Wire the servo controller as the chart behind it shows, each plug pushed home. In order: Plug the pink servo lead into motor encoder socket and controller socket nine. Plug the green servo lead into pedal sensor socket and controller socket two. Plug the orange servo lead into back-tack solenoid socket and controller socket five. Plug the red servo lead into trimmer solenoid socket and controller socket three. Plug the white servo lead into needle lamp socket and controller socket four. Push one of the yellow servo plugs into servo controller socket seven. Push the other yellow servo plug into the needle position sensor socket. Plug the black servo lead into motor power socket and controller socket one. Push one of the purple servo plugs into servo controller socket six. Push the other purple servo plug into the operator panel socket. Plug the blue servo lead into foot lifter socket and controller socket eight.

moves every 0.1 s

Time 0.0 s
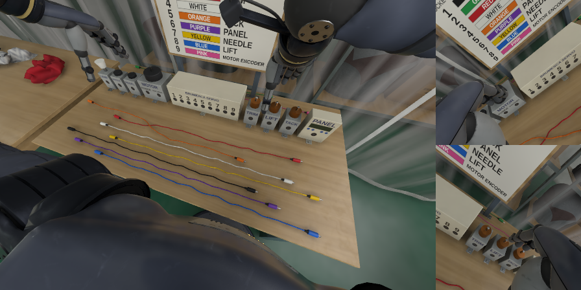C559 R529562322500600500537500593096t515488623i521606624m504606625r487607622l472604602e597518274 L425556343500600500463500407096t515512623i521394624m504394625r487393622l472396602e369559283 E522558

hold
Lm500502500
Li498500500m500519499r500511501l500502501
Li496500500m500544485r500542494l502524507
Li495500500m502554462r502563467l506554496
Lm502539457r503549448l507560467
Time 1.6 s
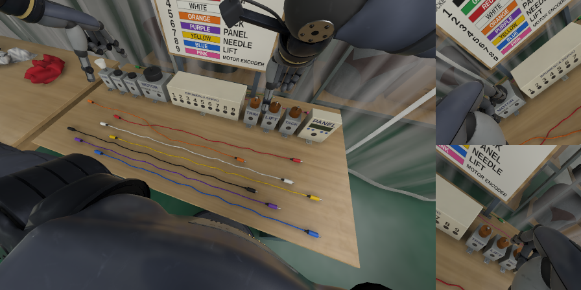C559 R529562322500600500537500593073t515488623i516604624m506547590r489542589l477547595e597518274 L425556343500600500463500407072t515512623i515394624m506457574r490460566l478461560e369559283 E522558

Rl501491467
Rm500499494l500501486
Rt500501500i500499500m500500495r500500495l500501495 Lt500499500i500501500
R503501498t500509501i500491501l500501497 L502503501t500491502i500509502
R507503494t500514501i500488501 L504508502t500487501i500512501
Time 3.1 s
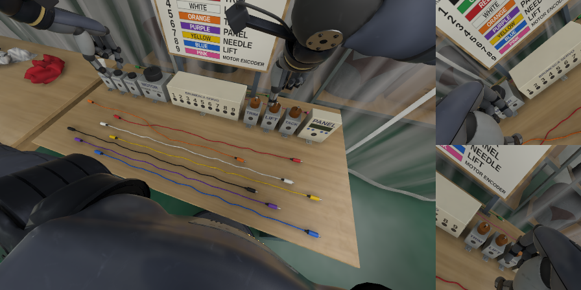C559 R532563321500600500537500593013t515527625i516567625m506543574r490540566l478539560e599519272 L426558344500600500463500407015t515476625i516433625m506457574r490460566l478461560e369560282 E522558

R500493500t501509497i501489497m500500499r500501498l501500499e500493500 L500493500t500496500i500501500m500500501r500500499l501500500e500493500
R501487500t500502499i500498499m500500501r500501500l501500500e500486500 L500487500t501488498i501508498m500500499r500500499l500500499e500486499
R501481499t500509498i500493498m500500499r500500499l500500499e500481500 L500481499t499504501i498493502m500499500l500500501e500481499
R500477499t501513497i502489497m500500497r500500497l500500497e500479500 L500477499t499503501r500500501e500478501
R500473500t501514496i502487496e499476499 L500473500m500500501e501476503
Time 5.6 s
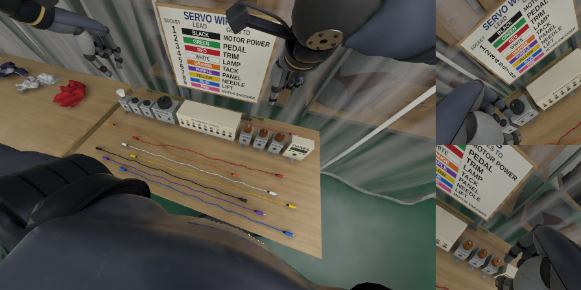C559 R532563321500600500537500593011t515528625i515565626m506543574r490540566l478539559e599518272 L426558344500600500463500407011t515472625i515435625m506456574r490460566l479461560e368559282 E522558

hold
L500500499
L497503501500499500500
L494508504500497500500
L491514506499496500500e500512496
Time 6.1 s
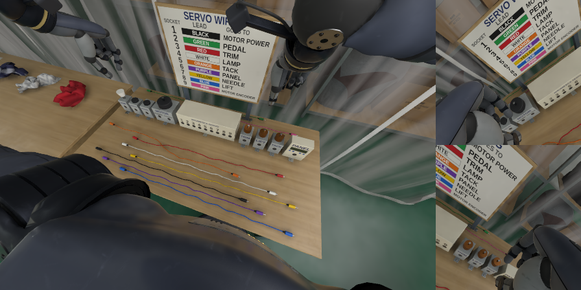C559 R532563321500600500537500593011t515528625i515565626m506543574r490540566l478539559e599518272 L425561345500600500465500406011t515472625i515435625m506456574r490460566l479461560e368561281 E522558

L488520507499495500500e501518495
L487525509499494500500e501522493
L487531510499494499500e504526494
L489536510499494499500e507530495
L493541510498494500500e509533496
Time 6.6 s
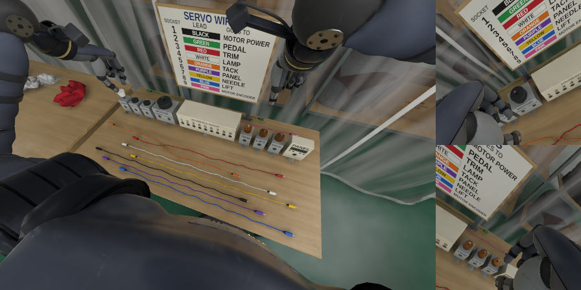C559 R532563321500600500537500593011t515528625i515565626m506543574r490540566l478539559e599518272 L419575350502600497475498403011t515472625i515435625m506456574r490460566l479461560e370574278 E522558

L499544510498496500500e512535498
L507546510498497500500e516537501
L515546510e519537503
L523544510499501500500e522536505
L530541509499503500500e525535508
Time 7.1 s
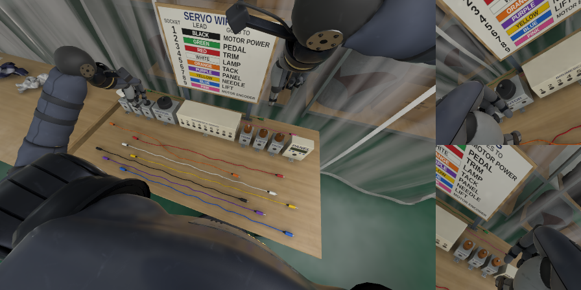C559 R532563321500600500537500593011t515528625i515565626m506543574r490540566l478539559e599518272 L426603356502600493478494403011t515472625i515435625m506456574r490460566l479461560e379593279 E522558

L536536508500504500500e527533510
L540531507501505500500e528530511
L542525507502506500500e528525511
L542519505503506500500e527521511
L540513504503506501500e525517511
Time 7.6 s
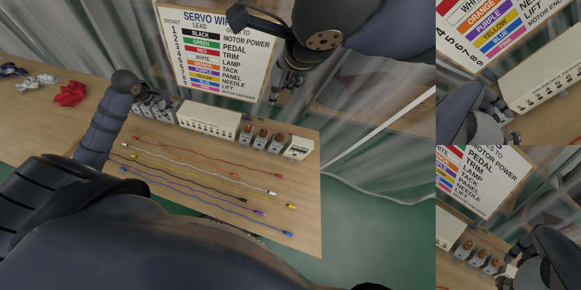C559 R532563321500600500537500593011t515528625i515565626m506543574r490540566l478539559e599518272 L447617359500600495468496405011t515472625i515435625m506456574r490460566l479461560e394608285 E522558

L535509503503506501500e521513510
L529506502503505500500e517510507
L521504500502503500500e512507505
L512501500501502500500
L504500500
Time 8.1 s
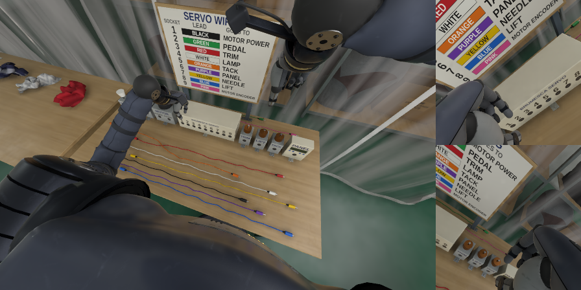C559 R532563321500600500537500593011t515528625i515565626m506543574r490540566l478539559e599518272 L459619360499600499461499408011t515472624i515435625m506456574r490460566l479461560e402613290 E522558

hold
hold
hold
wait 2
R499500499500499501500
R497501499499498502500
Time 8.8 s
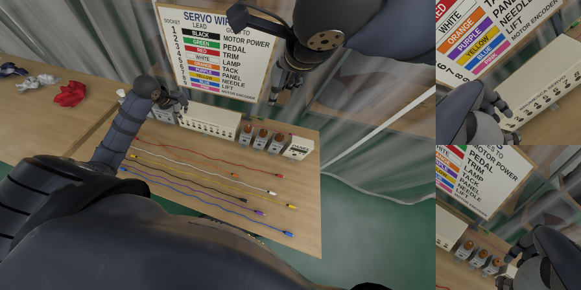C559 R531563321499600500536500593011t515528625i515565626m506543574r490540566l478539559e600519272 L459619360499600499461499408011t515472625i515435625m506456574r490460566l479461560e403613290 E522558

R495502499499497502500e502510504
R494503499499496503500e503514505
R493503498498495504500e504515504
R493503498498494505500e504517504
R492503497498493506500e505520504
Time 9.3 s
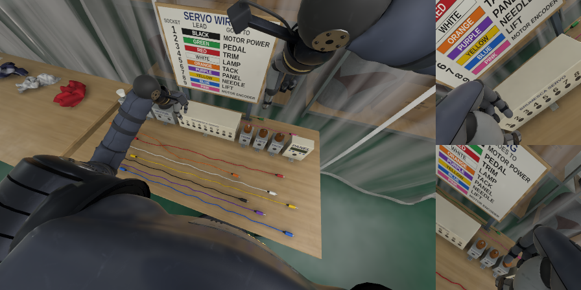C559 R527565320492600496527506596011t515528625i515565626m506543574r490540566l478539559e601526274 L459619360499600499461499408011t515472625i515435625m506456574r490460566l479461560e403613290 E522558

R491503497498492507500e505523504
R491502497498492508500e506527504
R492502498498492509500e506529503
R492502498498492510500e506531502
R493501498499491511500e505534501
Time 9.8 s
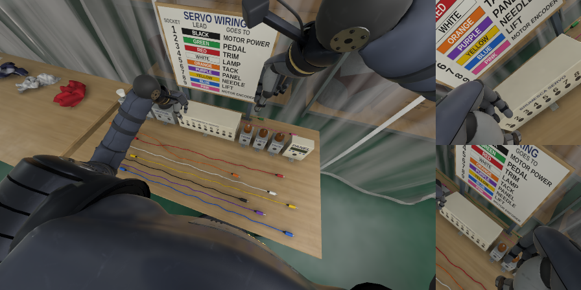C559 R522565318479597491513512598011t515528625i515565626m506543574r490540566l478539559e604540276 L459619360499600499461499408011t515472625i515435625m506456574r490460566l479461560e403613290 E522558

R496500498499491511500e506536499
R499501499500492512500e506539496
R501501500501493512500e504542495
R504501501501493513500e502544493
R507501502502494513500e503544489
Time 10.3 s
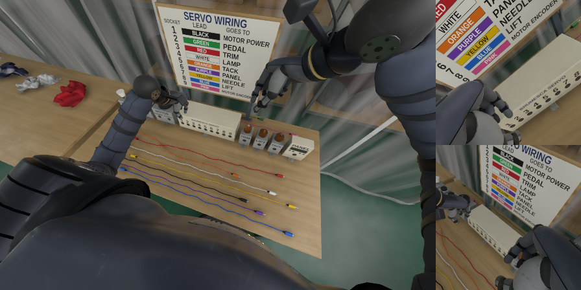C559 R522566318457589486493512599011t515528625i515565626m506543574r490540566l478539559e606562274 L459619360499600499461499408011t515472624i515435625m506456574r490460566l479461560e403613290 E522558

R512502503503496513500e503545485
R516504503504497513500e501546482
R521507504504499512500e500546478
R525509504504500512500e498544475
R529512504505502511500e497543471
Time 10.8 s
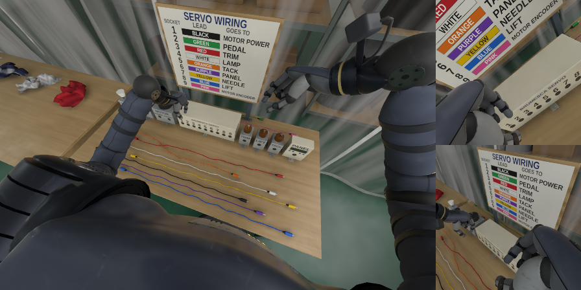C559 R532569320438578492489502599011t515528625i515565626m506543574r490540566l478539559e607587263 L459619360499600499461499408011t515472625i515435625m506456574r490460566l479461560e402613290 E522558

R533516503505504509500e496542468
R537519501505505508500e495539465
R540522499505507507500e494537461
R543526496505508505500e493534458
R545530492504509502500e492530456
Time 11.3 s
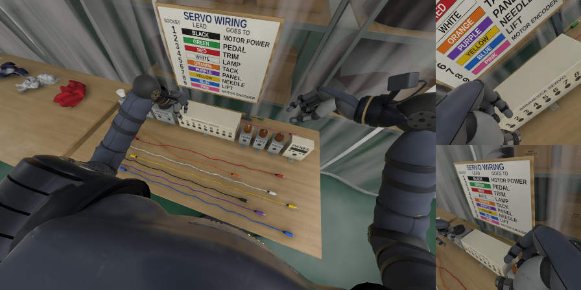C559 R551578321428570506500492600011t515528625i515565626m506543574r490540566l478539559e604607243 L459619360499600499461499408011t515472625i515435625m506456574r490460566l479461560e402613290 E522558

R546532489503510501500e491526454
R547534485502511499500e490522453
R549536480502511496500e489518451
R549536475501511494500e489513450
R547535470499511493500e490509451
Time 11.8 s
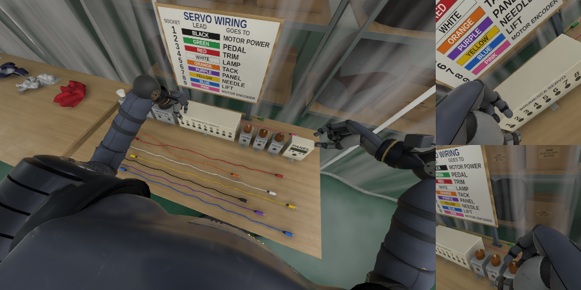C559 R580600310436572524521487597011t515528625i515565626m506543574r490540566l478539559e598619216 L459619360499600499461499408011t515472625i515435625m506456574r490460566l479461560e402613290 E522558

R546534466498511492500e490505451
R545533463497510490500e490501452
R544530460496509488500
R541527458495508488500
R539523456494507487500
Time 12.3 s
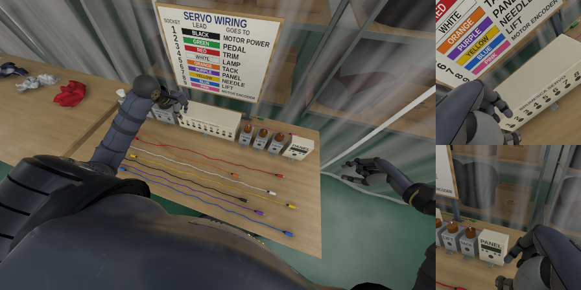C559 R605616288456585529536487592011t515528625i515565626m506543574r490540566l478539559e592619190 L459619360499600499461499408011t515472625i515435625m506456574r490460566l479461560e402613290 E522558

R536520455494506486500
R534516455493505486500e492485462
R532512456492504487500e495482464
R529508457492503487500e495481467
R527505458492502487500e494481470
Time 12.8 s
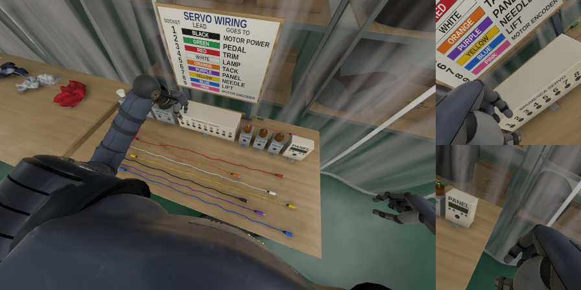C559 R624624263482596519540490591011t515528625i515565626m506543574r490540566l478539559e587611170 L459619360499600499461499408011t515472625i515435625m506456574r490460566l479461560e402613290 E522558

R524502461492501487500e495481473
R522499464492501488500e496481476
R519497467492500489500e497481479
R517496470492500489500e497482482
R516495474493500490500e498483484
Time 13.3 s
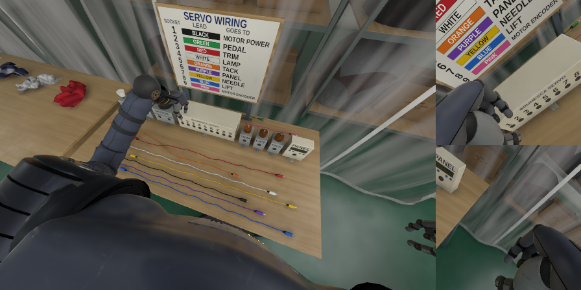C559 R635623246501600506539494592011t515528625i515565626m506543574r490540566l478539559e584601157 L459619360499600499461499408011t515472625i515435625m506456574r490460566l479461560e402613290 E522558

R514495477494499492500e499484486
R511495480494499493500e499486489
R509495483495499494500e499488491
R508495487496499495500e499490493
R506496490496500496500e500492495
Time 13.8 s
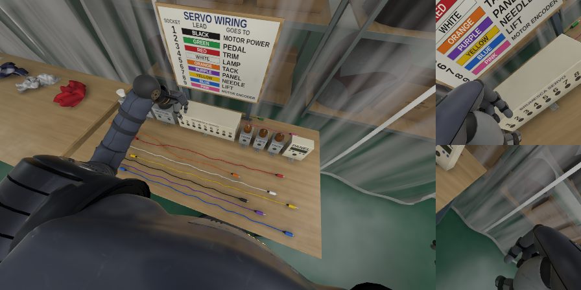C559 R642620234515599496537498593011t515528625i515565626m506543574r490540566l478539559e584594151 L459619360499600499461499408011t515472625i515435625m506456574r490460566l479461560e403613290 E522558

R504497493497500497500e500494496
R502498495
R501499498
hold
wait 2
B500500503
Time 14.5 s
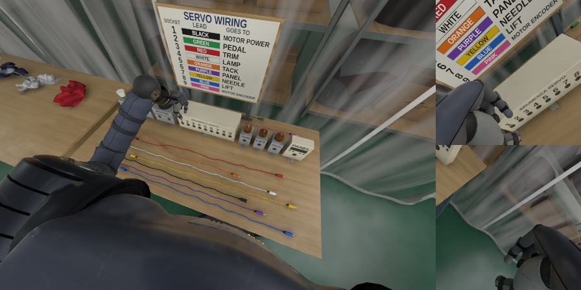C559 R642619233517598494537499593011t515528625i515565626m506543574r490540566l478539559e583592150 L459619360499600499461499408011t515472625i515435625m506456574r490460566l479461560e402613290 E522558

B500500509
B500500518
B501500526
R499500501 L499500500 B501500534
R500500502 B501500541
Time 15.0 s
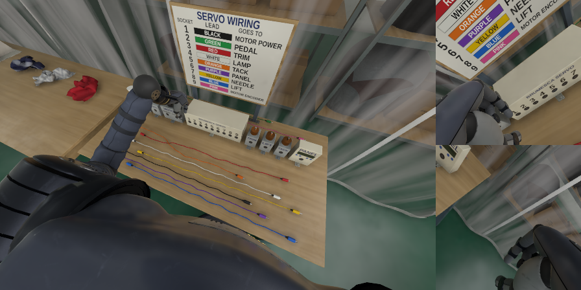C559 R642619233517598494537499593011t515528625i515565626m506543574r490540566l478539559e583592150 L459619360499600499462499408011t515472624i515435625m506456574r490460566l479461560e402613290 E522558

L499500500 B501500547
B502500553
B502500559
L499500500 B502500565
R499500501 B501500570
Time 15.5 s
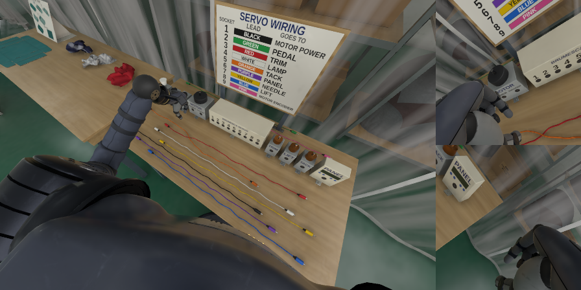C559 R642619233517598494537499593011t515528625i515565626m506543574r490540566l478539559e584592150 L459619360499600499462499408011t515472625i515435625m506456574r490460566l479461560e402612289 E522558

R499499501500499499500 B502500574
B502500577
R500500500500500500500 B502500579
B502500581
B502500582
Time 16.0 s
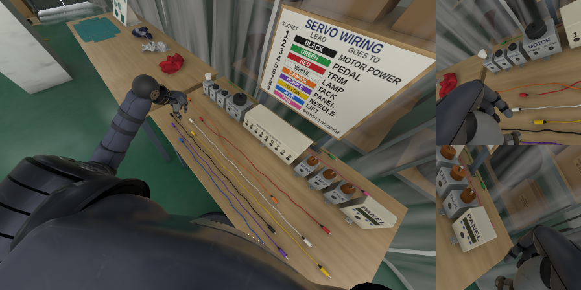C559 R642619233517598494536499593011t515528625i515565626m506543574r490540566l478539559e584592150 L459619360499600499461499408011t515472624i515435625m506456574r490460566l479461560e402612289 E522558

B502500583
B502500583
B502500582
B502500580
B503500577
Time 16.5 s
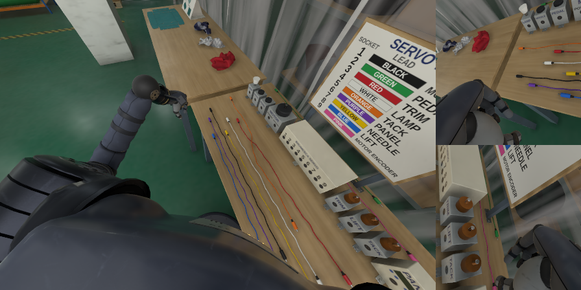C559 R642619233517598494536499593011t515528625i515565626m506543574r490540566l478539559e584592150 L459619360499600499461499408011t515472625i515435625m506456574r490460566l479461560e402612289 E522558

B502500573
B502500569
B502500564
B502500558
B501500552
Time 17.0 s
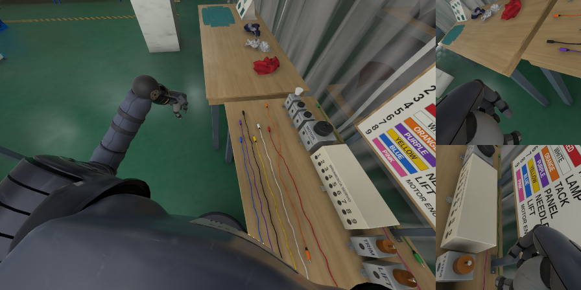C559 R642619233517598494536499593011t515528625i515565626m506543574r490540566l478539559e584592150 L459619360500600499461499408011t515472625i515435625m506456574r490460566l479461560e402612289 E522558

R500500499 B501500546
B501500540
L501500500 B501500532
B501500525
R501500499 B501500517
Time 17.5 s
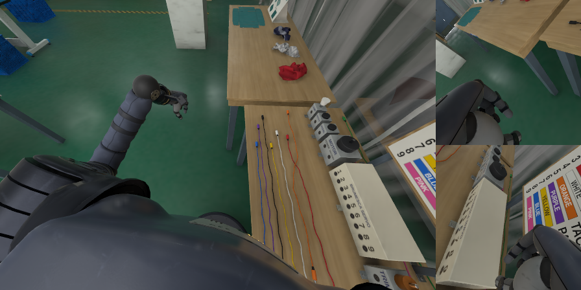C559 R642619233517598494536499593011t515528625i515565626m506543574r490540566l478539559e584592150 L459619360499600499461499408011t515472625i515435625m506456574r490460566l479461560e402613290 E522558

R501500498 L501500500 B500500509
B503500502
B512500499
B525500499
L502502504500500500500 B538500500
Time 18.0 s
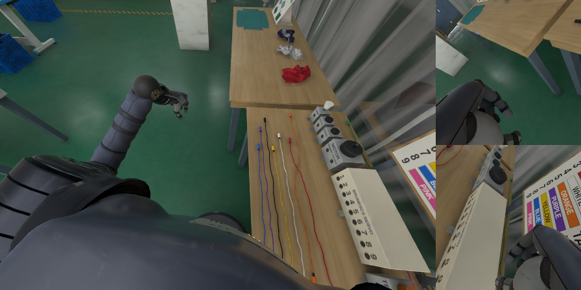C559 R643619233517598495537499593011t515528625i515565626m506543574r490540566l478539559e584592152 L460619361500600499461499408011t515472625i515435625m506456574r490460566l479461560e403613292 E522558

B548500501
B556500501
B561500501
B562500500
B560500500
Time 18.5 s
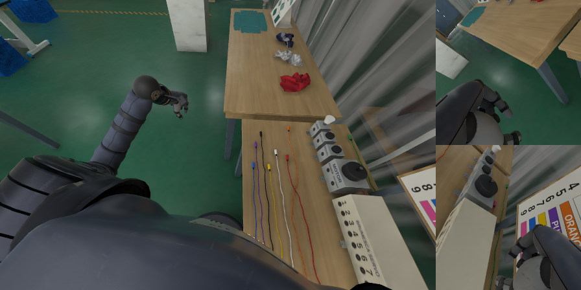C559 R642619233517598494536499593011t515528625i515565626m506543574r490540566l478539559e583592150 L459619360500600499462499408011t515472625i515435625m506456574r490460566l479461560e402613289 E522558

B556500500
B548500500
B538500500
B526500500
B513500500
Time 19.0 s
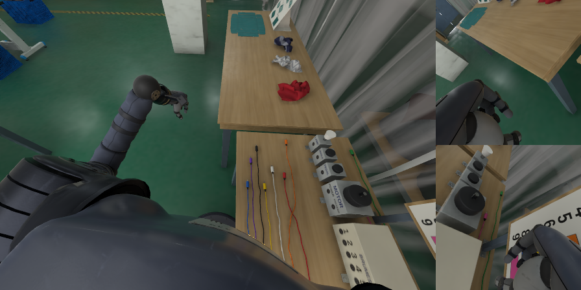C559 R642619232517598494536500593011t515528625i515565626m506543574r490540566l478539559e583592149 L459620360499600499461499408011t515472625i515435625m506456574r490460566l479461560e402613288 E522558

B503500499
B499500495
B499500490
B500500486
B501500485
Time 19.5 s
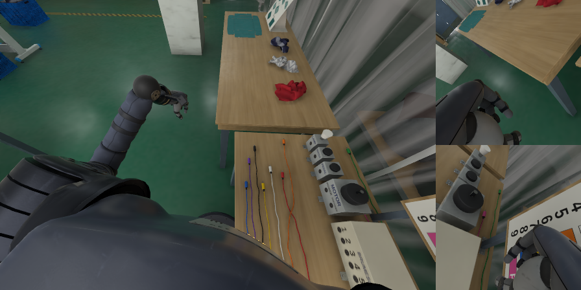C559 R643619233517598494536499593011t515528625i515565626m506543574r490540566l478539559e584592150 L459619360500600499461499408011t515472625i515435625m506456574r490460566l479461560e403613290 E522558

B501500485
B500500486
B500500489
B500500494
hold
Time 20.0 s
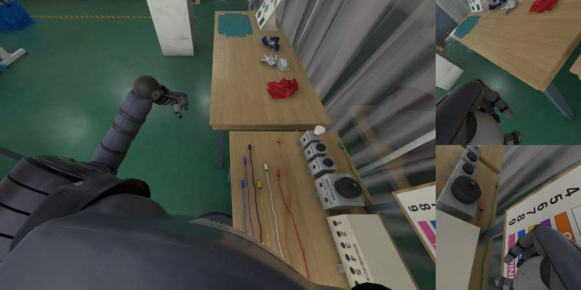C559 R643619233517598494536499593011t515528625i515565626m506543574r490540566l478539559e583592150 L459619360500600499461499408011t515472625i515435625m506456574r490460566l479461560e403613290 E522558

B500500499
B500500498
B500500496
B500500494
B500500493
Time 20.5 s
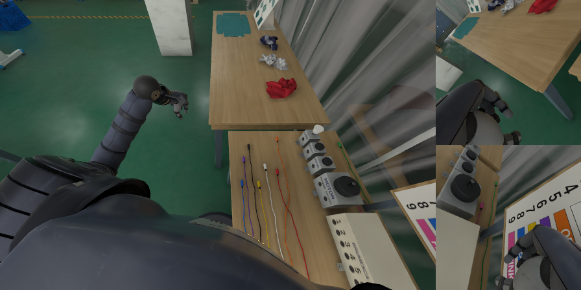C559 R643619233517598494536499593011t515528625i515565626m506543574r490540566l478539559e583592150 L459619360500600499461499408011t515472625i515435625m506456574r490460566l479461560e403613290 E522558

B500500492
B500500492
B500500492
B500500492
B501500493
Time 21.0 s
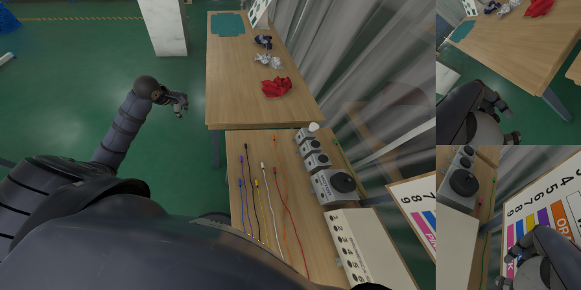C559 R643619233517598494536499593011t515528625i515565626m506543574r490540566l478539559e583592150 L459619360500600499461499408011t515472625i515435625m506456574r490460566l479461560e403613290 E522558

B501500494
B500500495
R500500500
B500500499
Rl501500500
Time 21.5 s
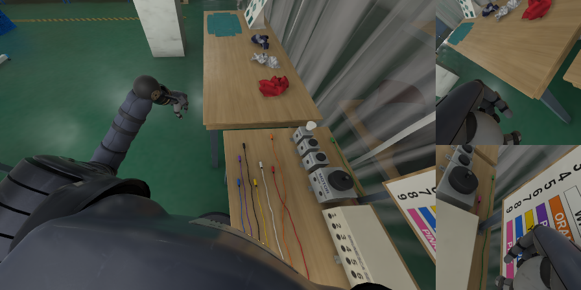C559 R642619233517598494536499593011t515528625i515565626m506543574r490540566l478539559e583592150 L459619360500600499461499408011t515472625i515435625m506456574r490460566l479461560e403613290 E522558

hold
hold
hold
hold
Rl500499501
hold
Rl499500501
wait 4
Rl501500499
hold
hold
hold
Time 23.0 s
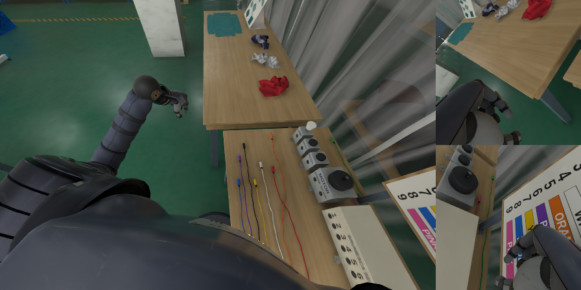C559 R642619233517598494536499593011t515528625i515565626m506543574r490540566l479539560e583592150 L459619360500600499461499408011t515472625i515435625m506456574r490460566l479461560e403613289 E522558

hold
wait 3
R493499510e501513509
R484498522e505518515
R477498533
R473497539
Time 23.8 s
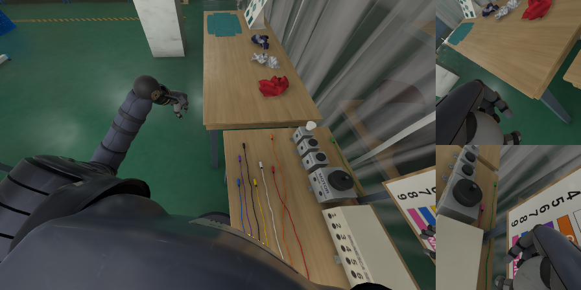C559 R635619243517598494537499593011t515528625i515565626m506543574r490540566l479539559e586597155 L459619360500600499462499408011t515472624i515435625m506456574r490460566l479461560e402613290 E522558

R471496542
R469496544
R469497545
R469497545
R469496544
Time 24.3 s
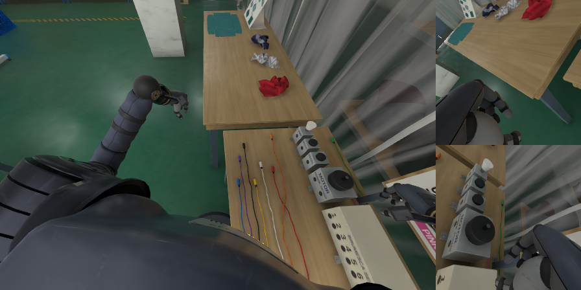C559 R618617268517598494537499593011t515528625i515565626m506543574r490540566l479539559e605594169 L459619360500600499462499408011t515472625i515435625m506456574r490460566l479461560e402613290 E522558

R470496542
R474497536
R479498528
R488499516
R495499505
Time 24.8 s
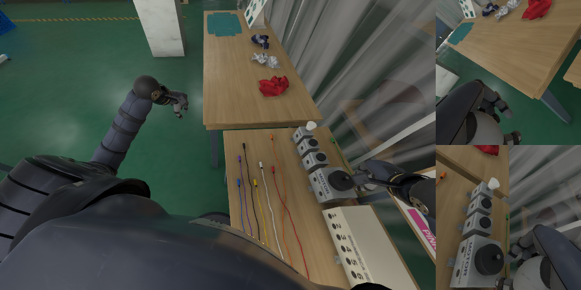C559 R608615282518598494537499593011t515528625i515565626m506543574r490540566l479539559e619590190 L459619360499600499462499408011t515472625i515435625m506456574r490460566l479461560e402613289 E522558

R499500500
R500500499500500500500
hold
hold
hold
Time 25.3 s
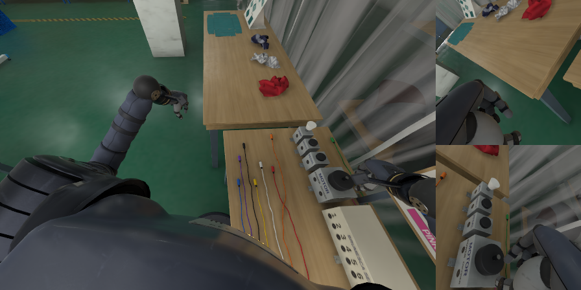C559 R608615282518598494537499593011t515528625i515565626m506543574r490540566l479539559e619591190 L459619360500600499461499408011t515472625i515435625m506456574r490460566l479461560e402613289 E522558

B500500496
B500500488
B501500478
L501500500 B501500469
B501500461
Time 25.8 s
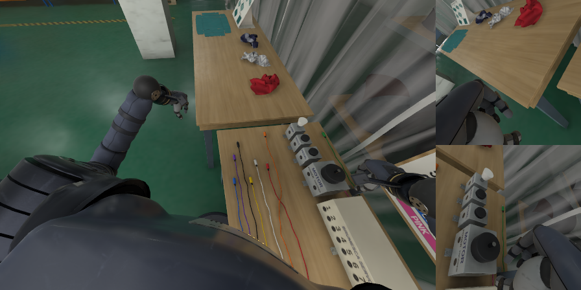C559 R608615282518598494537499593011t515528625i515565626m506543574r490540566l479539559e620591192 L459619360500600499461499408011t515472625i515435625m506456574r490460566l479461560e402613288 E522558

R501500499 L501500500 B501500454
L501499500 B501500447
R500500499500501500500 B502500440
B502500434
L501500500 B502500430
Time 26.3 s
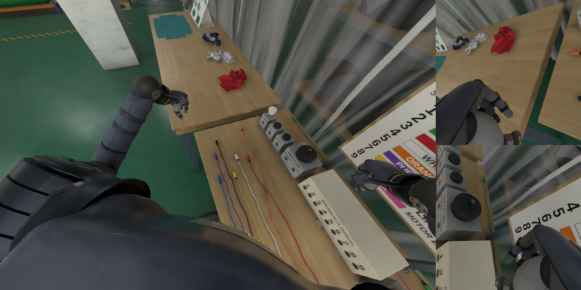C559 R608615282517598494538499593011t515528625i515565626m506543574r490540566l479539559e620591194 L460619360500600499461499408011t515472625i515435625m506456574r490460566l479461560e401613287 E522558

B502500426
R500500499 B502500423
B502500420
B502500419
B502500418
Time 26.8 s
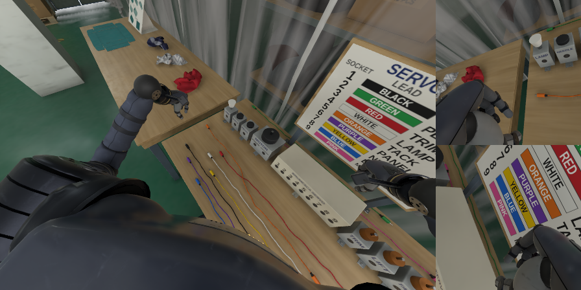C559 R608615282517598494538499593011t515528625i515565626m506543574r490540566l479539559e620591194 L460619360500600499461499408011t515472625i515435625m506456574r490460566l479461560e401613287 E522558

B502500419
B502500421
B502500424
B502500427
B502500431
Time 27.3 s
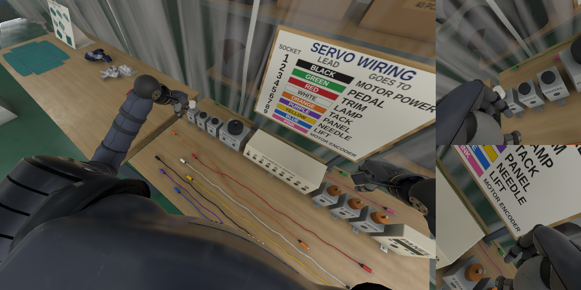C559 R608615282517598494538499593011t515528625i515565626m506543574r490540566l479539559e620591193 L460619360500600499461499408011t515472625i515435625m506456574r490460566l479461560e401613287 E522558

B502500437
B502500443
B501500450
B501500457
L499500499 B501500465
